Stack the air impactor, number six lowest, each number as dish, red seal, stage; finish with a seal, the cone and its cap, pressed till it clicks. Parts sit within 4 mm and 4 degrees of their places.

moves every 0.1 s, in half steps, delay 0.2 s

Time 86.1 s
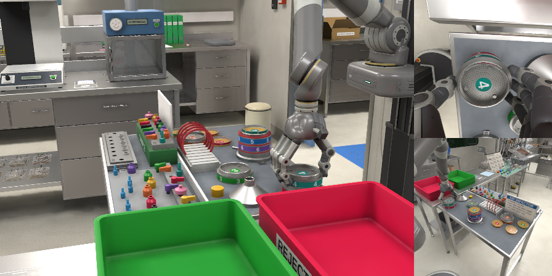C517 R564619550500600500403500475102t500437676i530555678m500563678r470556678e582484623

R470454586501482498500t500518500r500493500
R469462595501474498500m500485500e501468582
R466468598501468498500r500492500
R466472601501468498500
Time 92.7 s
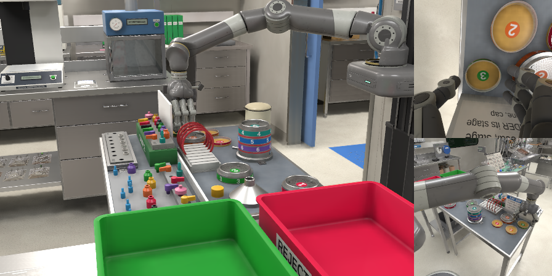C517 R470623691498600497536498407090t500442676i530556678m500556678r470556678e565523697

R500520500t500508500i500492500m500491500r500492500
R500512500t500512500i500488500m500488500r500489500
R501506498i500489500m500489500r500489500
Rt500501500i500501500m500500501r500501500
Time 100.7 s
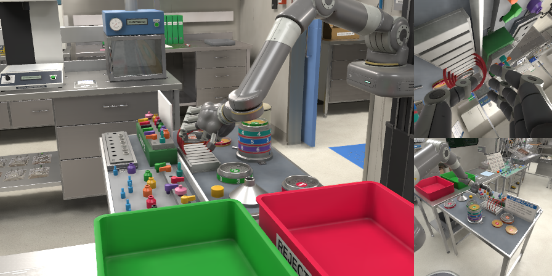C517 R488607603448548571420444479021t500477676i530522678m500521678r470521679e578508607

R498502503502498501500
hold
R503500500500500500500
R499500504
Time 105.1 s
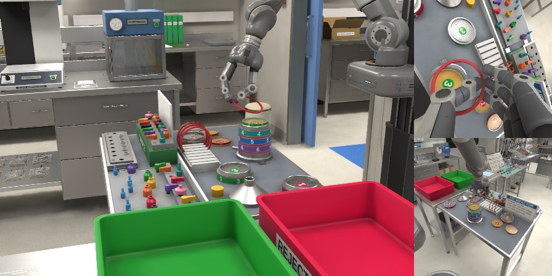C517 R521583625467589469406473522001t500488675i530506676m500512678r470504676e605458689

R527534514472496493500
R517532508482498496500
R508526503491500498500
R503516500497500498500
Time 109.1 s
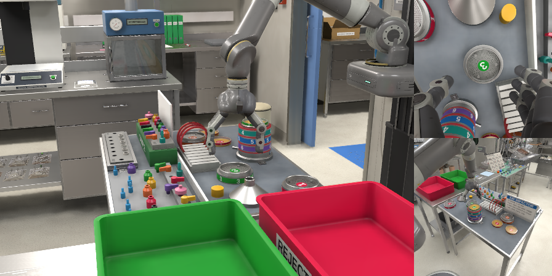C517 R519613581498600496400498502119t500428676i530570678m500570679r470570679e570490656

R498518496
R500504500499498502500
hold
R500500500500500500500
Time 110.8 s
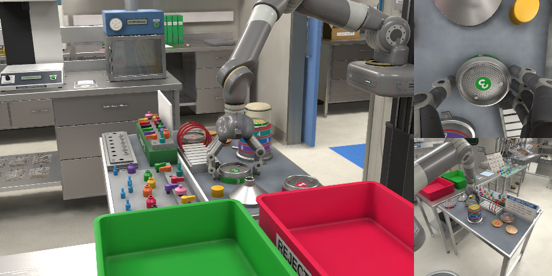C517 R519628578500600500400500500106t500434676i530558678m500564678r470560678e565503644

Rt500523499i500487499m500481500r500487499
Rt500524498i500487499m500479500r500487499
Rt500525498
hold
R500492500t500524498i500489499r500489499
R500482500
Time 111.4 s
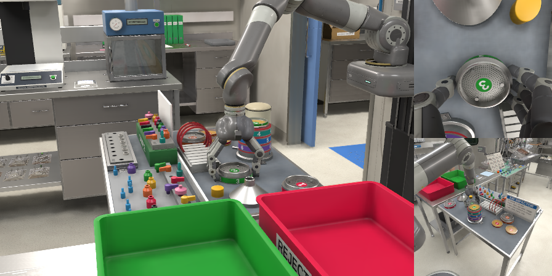C517 R519629578500600500400500500102t500438677i530556679m500563678r470557679e565503644

R500462500t500522498i500490499m500481499r500490499
R500442503t500521499m500482500e512468517
R503424512t500521499i500491500r500491500
R509412525t500520499i500493500m500484500r500492500
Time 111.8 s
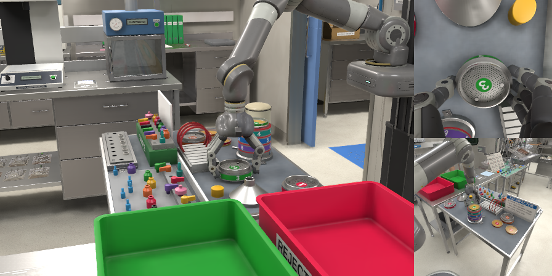C517 R519625578500600500400500500102t500438676i530556678m500563678r470557678e566500645

R516410538t500519499r500493500
R521416554
R525428568t500518500e539438561
R529438576
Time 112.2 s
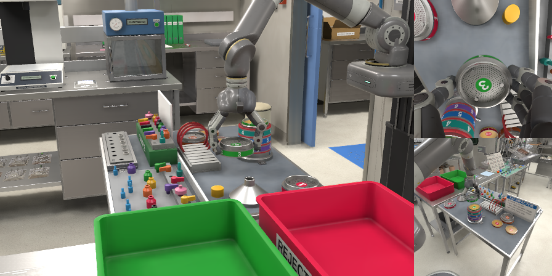C517 R520607583499600500400499500102t500437676i530556678m500563678r470557678e571488651

R534452583m500485500
R537462585i500493500
R539476589
R541488591e548462558
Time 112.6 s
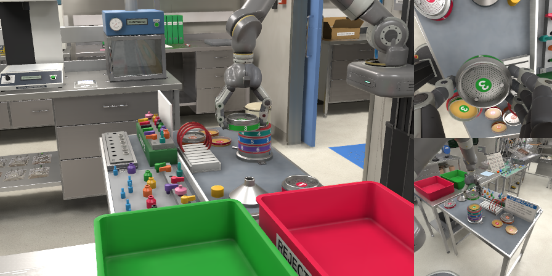C517 R526593599499600500400499500102t500437676i530556678m500563678r470557678e581474665

R538500581
R532512566
R522518543
R511518521
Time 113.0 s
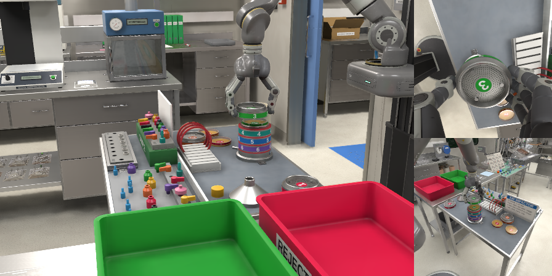C517 R535590618499600500400499500102t500437676i530556678m500563678r470557678e591465677

R504514508
hold
hold
hold
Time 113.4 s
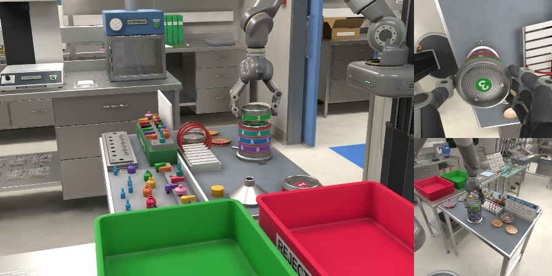C517 R538594624500600500400500500102t500437676i530556678m500563678r470557678e593464679

R501508498
R501518498
R501522498
R500522500t500513500i500495500m500489500r500495500
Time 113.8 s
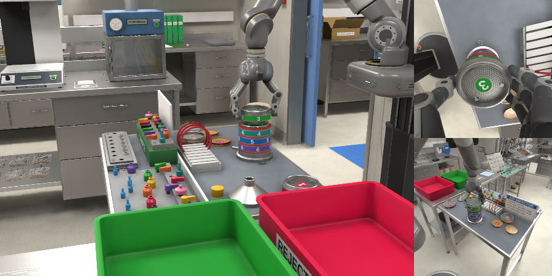C517 R538595624500600500400500500102t500437676i530556678m500563678r470557678e592465679

R500518500t500504500i500498500m500496500r500498500
R500512500t500499500i500501500m500501500r500501500
Rt500498500i500502500m500502500r500502500
Rt500497500i500504500m500503500r500504500
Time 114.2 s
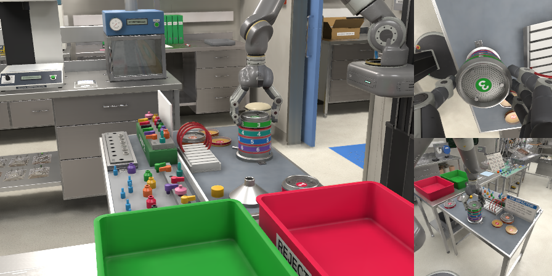C517 R538600624500600500400500500103t500437676i530556679m500563678r470557678e590467679

Rt500496500i500505500m500504500r500504500
R500500500t500492500i500512500m500509500r500511500
Rt500494500m500505500
Rm500501500
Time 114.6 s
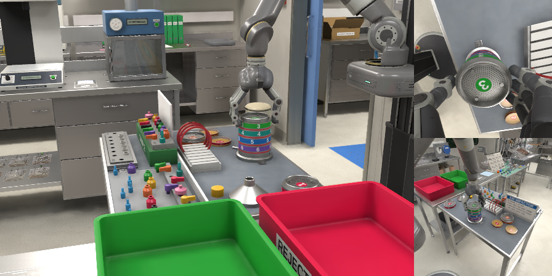C517 R538601624500600500400500500110t500433676i530560679m500567678r470560678e589467678

Rm500498500
R500498500
R500490500
R500478500
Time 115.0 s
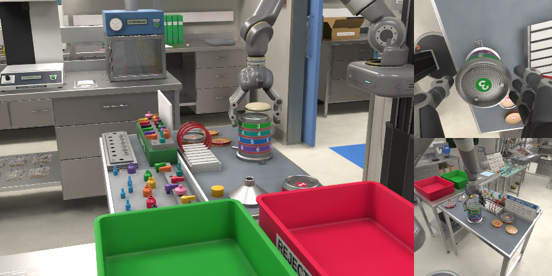C517 R538601624500600500400500500119t500428676i530569679m500571678r470569678e589467678

R500464503
R498456509e524484514
R486462527
R476474550
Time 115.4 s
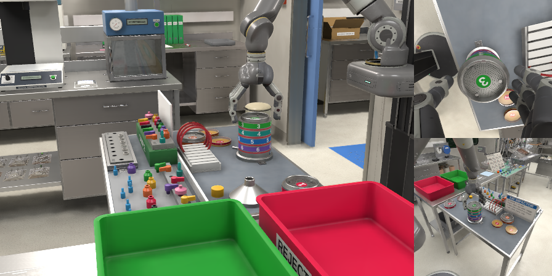C517 R538596624500600500400500500119t500428676i530569679m500570678r470570678e592465679

R466492570
R457506583t500505500i500497500m500495500r500497500
R451518588t500512500i500490500m500488500r500489500
R449524590499502502500i500490500r500489500e487528546
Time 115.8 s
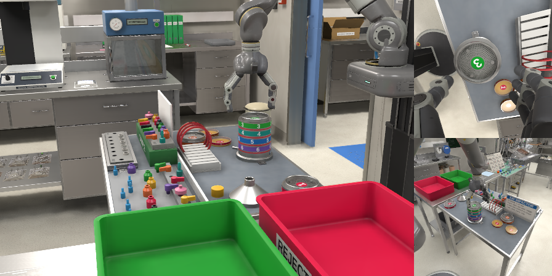C517 R533590634500600500400500500119t500428676i530569679m500570678r470570678e596464684

R449528587t500502501i500501500m500499501r500501500e484534546
R449532587500500503500t500508500i500498500m500497500r500498500e482536539
R449536584t500499500i500497500r500497500e480538535
R448538582t500501500i500497500r500496500e477542533
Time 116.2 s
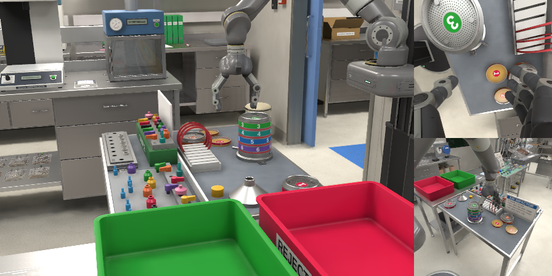C517 R522595653500600499400500501100t500437676i530562679m500561678r470561678e593470694

R450542580t500499500i500500499m500499500r500499500e477546530
R449548577500500503500t500509500i500496500m500494500r500496500e475550529
R450554573t500502499i500498499m500500501r500499499e473556527
R454560565502500504500t500504500i500497500m500498500r500497500e473560525
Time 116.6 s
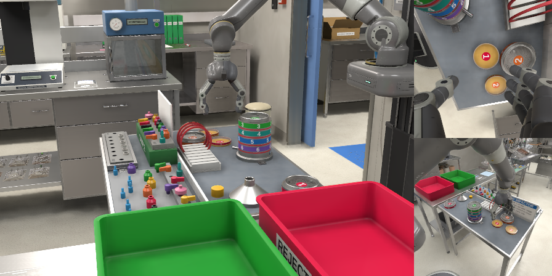C517 R510604671500600499400500501097t500438676i530560678m500558678r470559678e587480701

R465562551t500497500i500501500m500502500r500501500e474556517
R474558533i500501500
R486544514m500502500
R495528503
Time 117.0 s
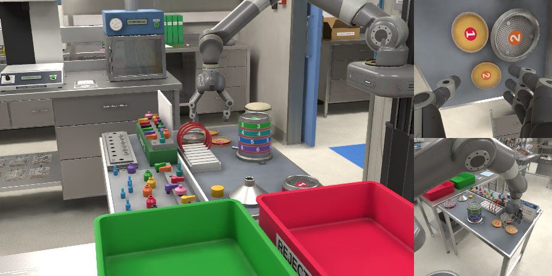C517 R500617686499600499400499501091t500442676i530558678m500556678r470557678e581493706

R500512500
hold
hold
R500508500
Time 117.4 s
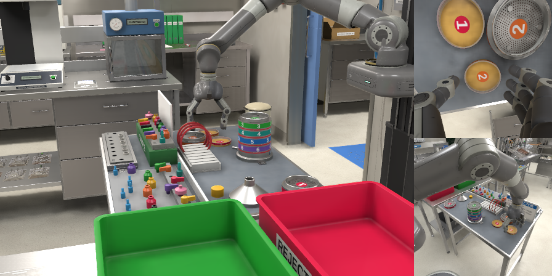C517 R498624688498600500400498501095t500440676i530558678m500558678r470558678e578498707

R502516501
R500520500
R500518500t500504500i500496500m500496500r500496500
R500514500t500512500i500488500m500488500r500488500
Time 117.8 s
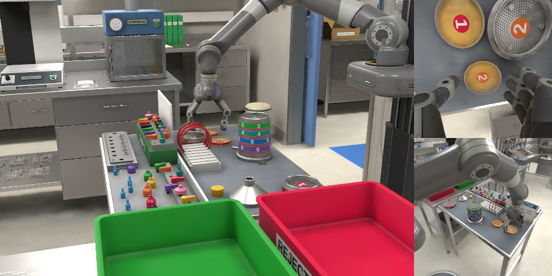C517 R498625688498600500400498501095t500440676i530558678m500558678r470558678e578499707

R500508500i500488500r500488500
Ri500489500m500490500r500490500
Rt500497500i500495500m500501500
Rt500501500i500501500m500499500r500500499
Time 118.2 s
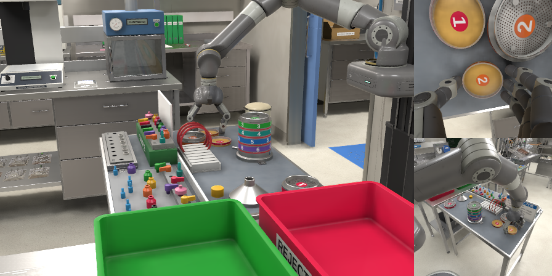C517 R498629688498600500400498501080t500447676i530549678m500550678r470549678e577501707

Rt500505499i500500499m500497500r500499500
Rt500510499i500498500m500494500r500498500
Rt500510499i500496500m500494499r500497500
R500498500t500510499i500495500m500491499r500496500
R500490500t500510499i500495500m500489499r500496500
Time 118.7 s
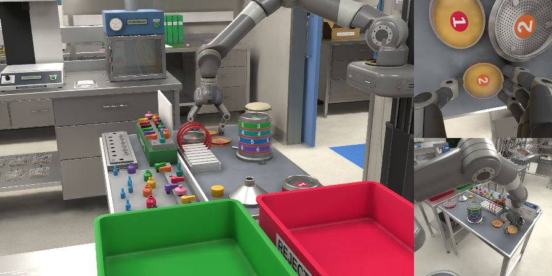C517 R498629688497600500400497501079t500449676i530544678m500551678r470544678e577500707

R500478500m500488499
R504458498t500510499
R509438495
R523422487e533446500
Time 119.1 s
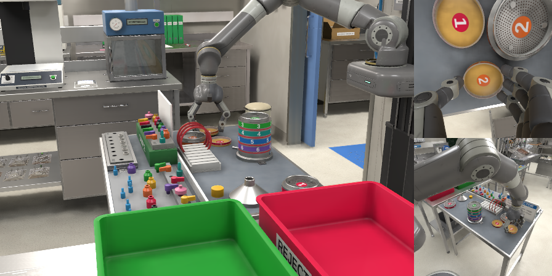C517 R498625688497600500400497501078t500450676i530543678m500551678r470542678e578499707

R535416479
R543420465
R551426451
R554438438
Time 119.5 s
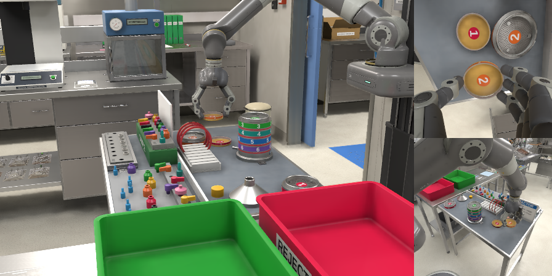C517 R504608685497600500400497501078t500450676i530543678m500551678r470542678e585487706

R554448431
R552456424e530456475
R549462419
R547468417
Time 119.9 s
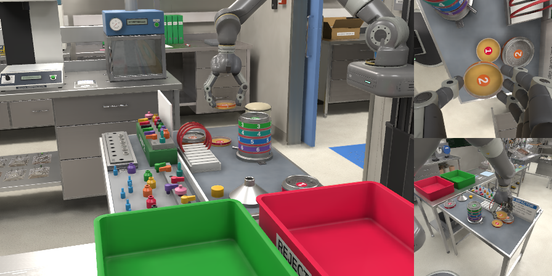C517 R516595671497600500400497501078t500450676i530543678m500551678r470542678e594472700

R546474412
R543480409
R540484407
R537488407e499488466
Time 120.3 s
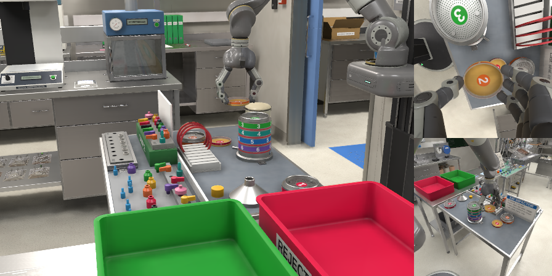C517 R527589652497600500400497501078t500450676i530543678m500551678r470542678e599464693

R536494409
R530502419
R522508433
R513512457
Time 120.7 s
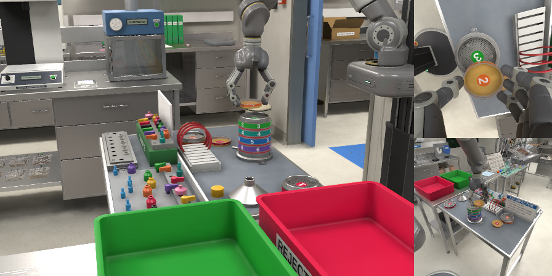C517 R535587632497600500400497501078t500450676i530543678m500551678r470542678e600460684

R506512479
R502508494
hold
hold
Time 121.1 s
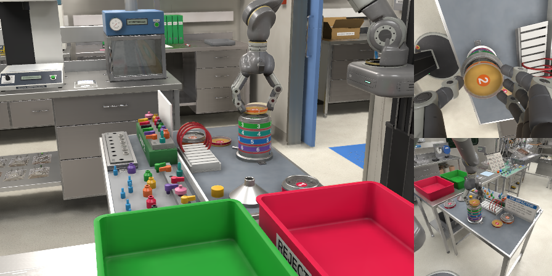C517 R538589624498600500400498501078t500450676i530543678m500551678r470542678e597461679

hold
R502506501
R503512500
R503516500
R500516500t500508499i500497499m500492499
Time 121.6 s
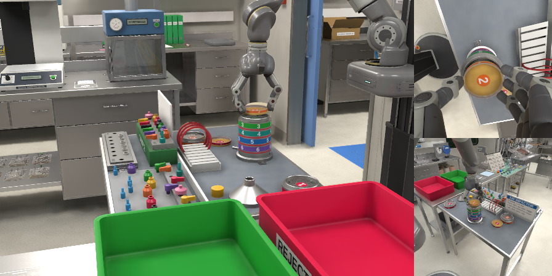C517 R538590624497600500400497501078t500450676i530543678m500551678r470542678e597461679

R500512500t500503500i500499500m500497500r500499500
R500508500t500499500i500501500m500501500r500501500
Rt500498500i500502500m500502500r500502500
Rt500497500i500504500m500503500r500504500
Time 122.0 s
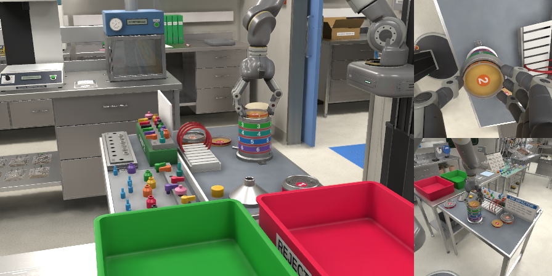C517 R538593624498600500400498501078t500450676i530543678m500551678r470542678e595462679

Rt500496500i500505500m500504500r500505500
Rt500491500i500513500m500509500r500514500
Rt500493500m500505500
Rt500496500m500501500
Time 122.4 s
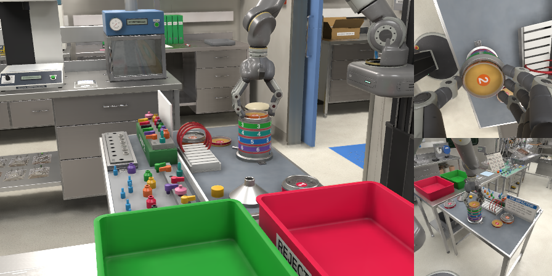C517 R538594624498600500400498501084t500447676i530546678m500554678r470545678e595463679

R500498500
R500490500
R500478500
R496460499503500502500e518486499
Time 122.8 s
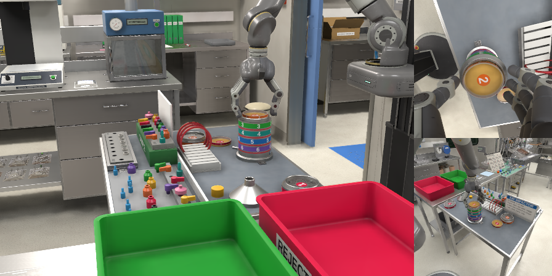C517 R538593624498600500400498501095t500441676i530557678m500558678r470557678e595463679

R488448496508500506500t500505500i500496500m500496500r500496500
R470452489516502512500t500512500i500488500m500488500r500488500
R456466481523502516500i500488500r500488500
R443488475526502518500t500511500i500488500m500488500r500488500
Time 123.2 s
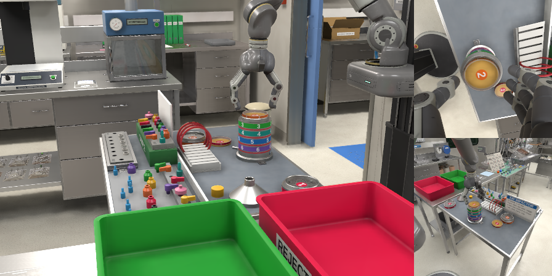C517 R537586624495600502400495500093t500441676i530557678m500557678r470557678e599459677

R436504475530502521500t500511500i500488500m500488500r500488500
R435516476531502522500t500511500i500488500m500488500r500488500
R436524475530502523500t500512500i500488500m500488500r500488500e453540427
R439530475530502523500t500512500i500488500m500487500r500488500
